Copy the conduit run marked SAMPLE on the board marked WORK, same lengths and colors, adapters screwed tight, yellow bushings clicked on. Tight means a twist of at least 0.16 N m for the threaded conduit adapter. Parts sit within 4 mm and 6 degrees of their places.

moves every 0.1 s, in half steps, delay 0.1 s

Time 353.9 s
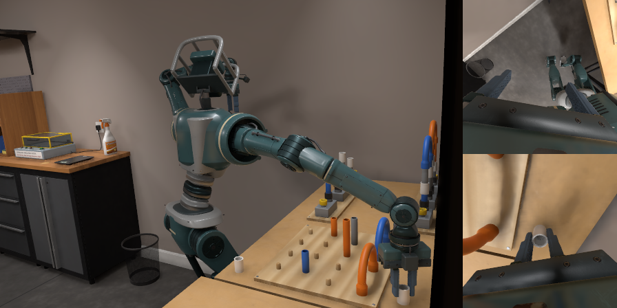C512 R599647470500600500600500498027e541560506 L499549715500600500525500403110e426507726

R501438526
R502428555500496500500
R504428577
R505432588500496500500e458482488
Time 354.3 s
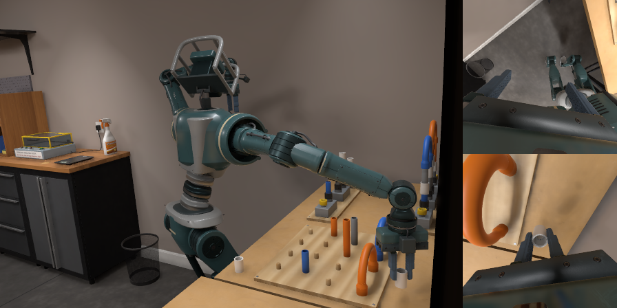C512 R599636476500600500600500499027e533555503 L499549715500600500525500403110e426507726

R504440594502496501500
R507448599503496499500
R505454603502496501500
R504458605502496501500
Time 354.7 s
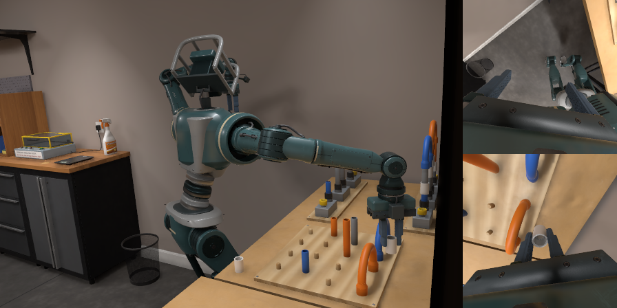C512 R600623495501600500600499502027e526551501 L499549715500600500525500403110e426506726

R505464607502496501500
R505470609502496501500
R505474609500494500500e524512505
R507478610e533516509
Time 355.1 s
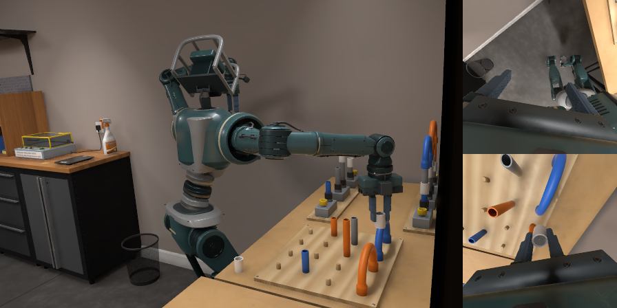C512 R601615518500600500600500505027e527550501 L499549715500600500525500403110e426506726

R506480612502496501500e542516512
R504484611502496501500e548518514
R506484612502496501500
R506486612500496500500
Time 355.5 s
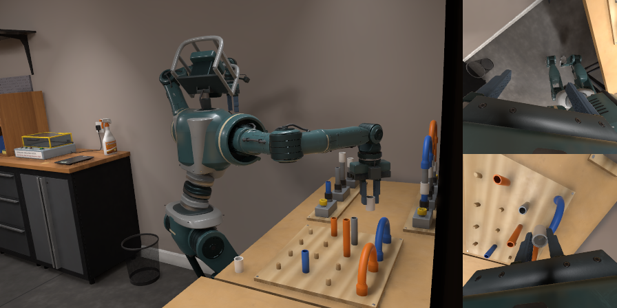C512 R601610541500600500600500508027e535554504 L499549715500600500525500403110e426507726

R506488612500494500500
R506488612
R506486612502496501500
R504486611502496501500
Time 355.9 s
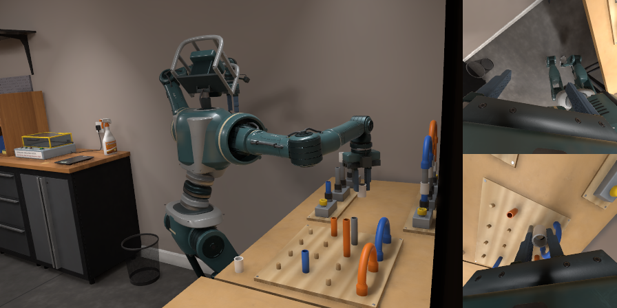C512 R602607564500600500599500511027e550559511 L499549715500600500525500403110e426506726

R504486611500496500500
R506488612501496498500
R506488612501494498500e569514581
R506486612e564510585
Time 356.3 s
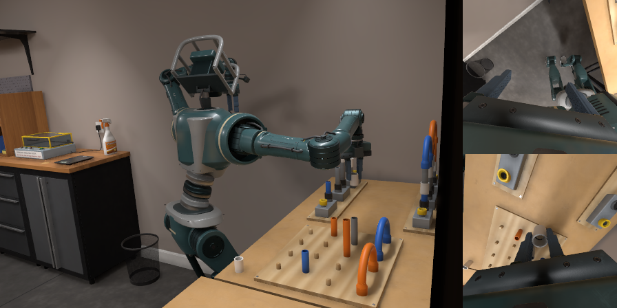C512 R603604588500600500599500514027e565565524 L499549715500600500525500403110e426506726

R504486611500496500500e558506589
R504488611502496501500e551504595
R504488611502496501500e544486592
R506486612501496498500e538478596
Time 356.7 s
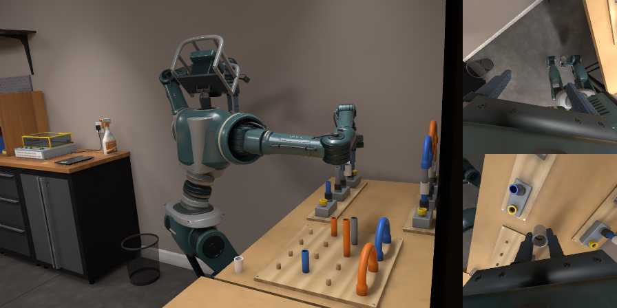C512 R604601611500600500598500518027e578566543 L499549715500600500525500403110e426506726

R506486612501494498500e531470598
R504488611e524472599
R504492605500496500500
R504502596500496500500
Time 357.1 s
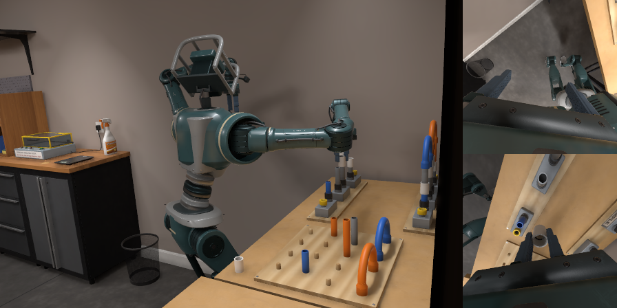C512 R605598635500600500598500521027e585561564 L499549715500600500525500403110e426506726

R503510574503496499500
R502516544503496499500
R502516518
R502510505
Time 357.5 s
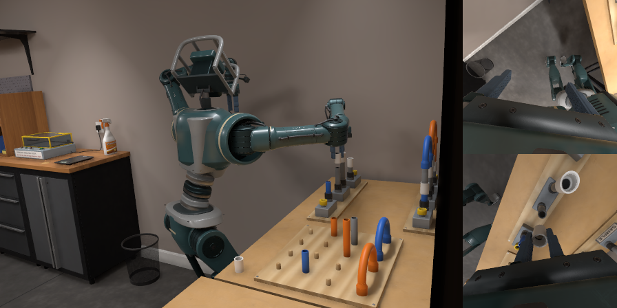C512 R605600651500600500597500524027e585560579 L499549716500600500525500403110e426507726

R502506501
R500502500
hold
hold
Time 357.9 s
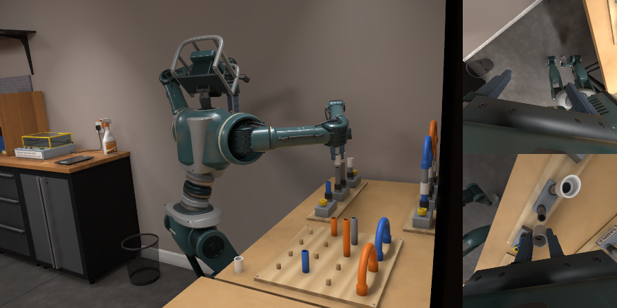C512 R605601651500600500597500524027e585561580 L499549715500600500525500403110e426507726

R502508511
R504518523
R504520527
R507516522
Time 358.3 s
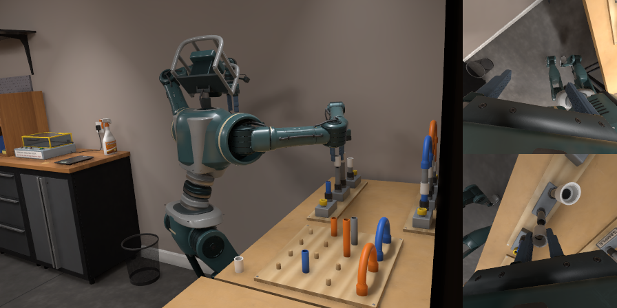C512 R606604654500600500597500524027e585562582 L499549715500600500525500403110e426507726

R503512514
R502510507
R501514503
R500520500
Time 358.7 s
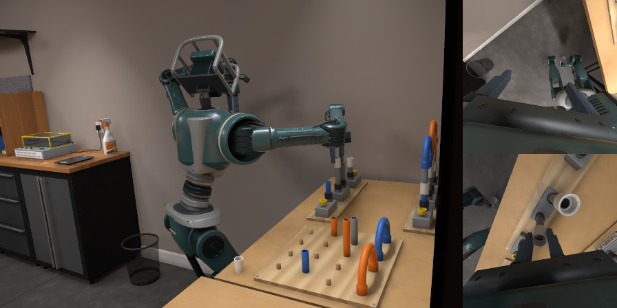C512 R607606657500600500597500524027e585563585 L499549715500600500525500403110e426507726

R500516500
hold
hold
hold
R500510500
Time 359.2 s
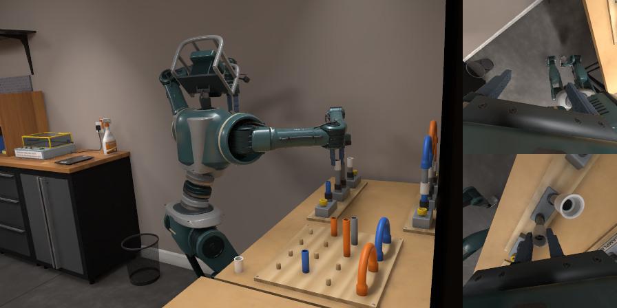C512 R607609657500600500597500524027e585564585 L499549715500600500525500403110e426507726

R500518500
R500520500
R500512500
R500508500
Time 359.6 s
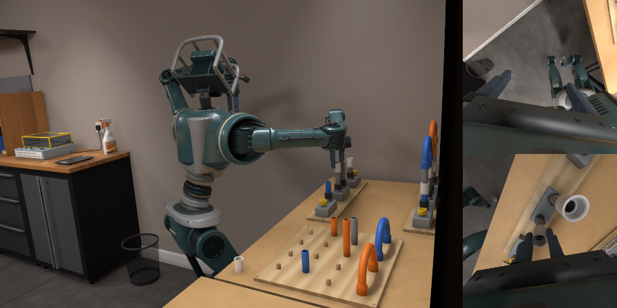C512 R607611657500600500597500524027e585565585 L499549715500600500525500403110e426507726

R500508500
hold
hold
R502500501
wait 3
